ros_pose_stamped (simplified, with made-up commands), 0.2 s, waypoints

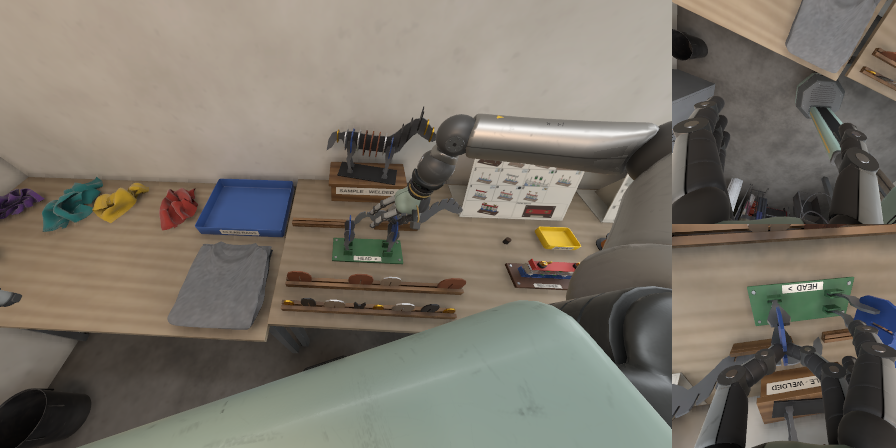R 480 -323 196, 14 9 -99, 31 94 13, 0, tips 0 -8 144, 23 78 145, 0 8 146, -23 78 145. L 340 445 460, 0 0 -100, 0 -100 0, 126, tips 0 76 145, 23 -74 147, 0 -74 147, -23 -74 147. Base. Head -16 53. Camera 125 -21 753, 57 -17 -80, -28 -96 0
right_pose: {position: {x: 0.4799, y: -0.3227, z: 0.1959}, orientation: {x: 0.163, y: 0.983, z: 0.056, w: 0.061}}
right_gripper: {position: 0.0000}
right_thumb: {thumb_x: 0.0000, thumb_y: -0.0079, thumb_z: 0.1442}
right_index: {index_x: 0.0230, index_y: 0.0784, index_z: 0.1449}
right_middle: {middle_x: 0.0000, middle_y: 0.0079, middle_z: 0.1457}
right_ring: {ring_x: -0.0230, ring_y: 0.0785, ring_z: 0.1446}
left_pose: {position: {x: 0.3398, y: 0.4449, z: 0.4605}, orientation: {x: 1.000, y: 0.000, z: -0.001, w: 0.000}}
left_gripper: {position: 0.1261}
left_thumb: {thumb_x: 0.0000, thumb_y: 0.0757, thumb_z: 0.1449}
left_index: {index_x: 0.0230, index_y: -0.0741, index_z: 0.1465}
left_middle: {middle_x: 0.0000, middle_y: -0.0741, middle_z: 0.1465}
left_ring: {ring_x: -0.0230, ring_y: -0.0741, ring_z: 0.1465}
base: {forward: 0.0000, left: 0.0000, turn_left: 0.000}
head: {pan: -0.281, tilt: 0.931}

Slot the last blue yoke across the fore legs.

right_pose: {position: {x: 0.4801, y: -0.3224, z: 0.1912}, orientation: {x: 0.163, y: 0.983, z: 0.056, w: 0.061}}
right_thumb: {thumb_x: 0.0000, thumb_y: 0.0058, thumb_z: 0.1375}
right_index: {index_x: 0.0230, index_y: 0.0781, index_z: 0.1450}
right_middle: {middle_x: 0.0000, middle_y: -0.0130, middle_z: 0.1349}
right_ring: {ring_x: -0.0230, ring_y: 0.0785, ring_z: 0.1445}
left_pose: {position: {x: 0.3398, y: 0.4450, z: 0.4604}, orientation: {x: 1.000, y: 0.000, z: -0.002, w: 0.001}}
base: {forward: 0.0000, left: 0.0001, turn_left: 0.000}
head: {pan: -0.279, tilt: 0.930}
